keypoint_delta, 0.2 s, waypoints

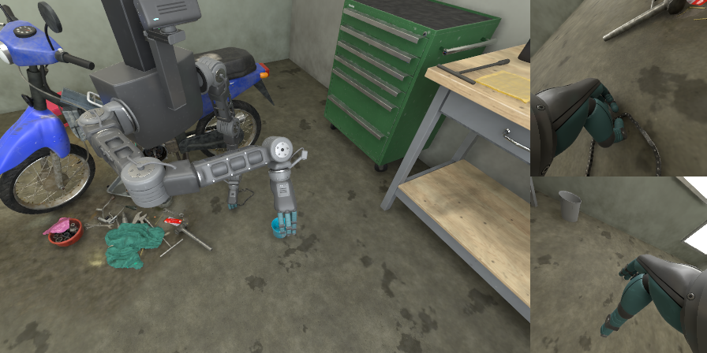R 72 686 498, 6 100 8, 12 7 -99, 96, tips 15 -12 123, 21 106 124, 4 106 125, -13 107 122. L -215 1368 1070, 1 99 13, 7 -13 99, 6, tips 17 -32 106, 18 -62 108, 6 -44 74, -10 -40 66. Base. Camera 1370, 0 72 70, 100 0 0

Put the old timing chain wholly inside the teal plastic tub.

R500499502500502498500500498 L501500501500500502500500502t500500500i500500500m499500500r500500500 B500501500
